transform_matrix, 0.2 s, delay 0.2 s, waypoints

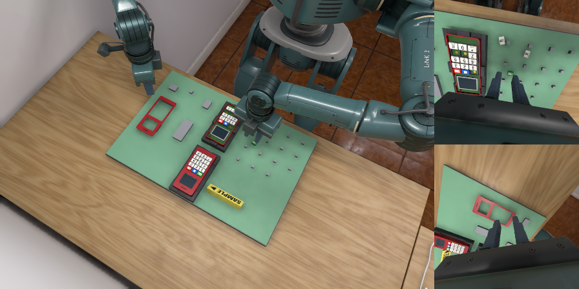R 418 -276 114, 0 0 -100, -77 -64 0, 26. L 380 27 53, 0 -1 -100, 9 100 -1, 23. Base. Camera 791 139 838, -39 -21 -90, -49 87 1
right matrix: 0.642 -0.767 0.004 0.418 -0.767 -0.642 0.000 -0.276 0.003 -0.003 -1.000 0.114; gripper: 0.026
left matrix: -0.996 0.088 0.004 0.380 0.088 0.996 -0.007 0.027 -0.005 -0.006 -1.000 0.053; gripper: 0.023
base: 0.000 0.000 0.000

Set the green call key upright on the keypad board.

right matrix: 0.642 -0.767 0.004 0.418 -0.767 -0.642 0.000 -0.277 0.002 -0.003 -1.000 0.114
left matrix: -0.995 0.100 -0.001 0.382 0.100 0.995 -0.002 0.036 0.001 -0.003 -1.000 0.048
